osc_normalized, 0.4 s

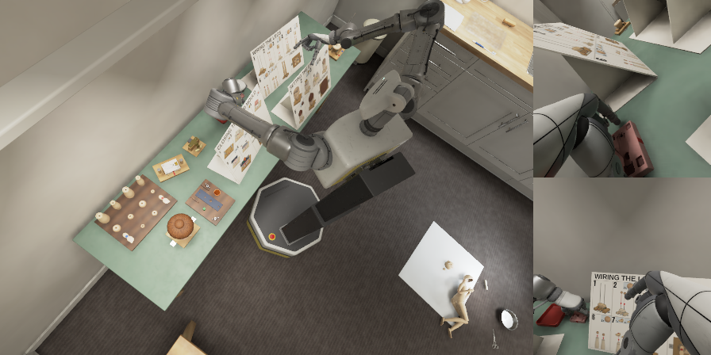R 631 -196 1078, -15 58 -80, 97 26 0, 74, tips 9 -10 133, 17 112 134, 6 47 81, -11 43 72. L 708 116 784, 14 6 -99, -46 89 -1, 64, tips 10 4 134, 16 -106 135, 7 -47 80, -11 -44 71. Base. Camera -135 677 2151, 22 -32 -92, -47 -86 19

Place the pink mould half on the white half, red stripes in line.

[0.000, 0.000, 0.000, 0.000, 0.000, 0.000, -0.42, 0.000, 0.000, 0.000, 0.000, 0.000, 0.000, 0.000, 0.000, 0.000, 0.000, 0.000, 0.000, 0.003, -0.003, -0.032, 0.000, 0.000, 0.000, -0.23, 0.000, 0.000, 0.000, 0.000, 0.000, 0.000, 0.000, 0.000, 0.000, 0.000, 0.000, 0.000, 0.000, 0.000, 0.000]
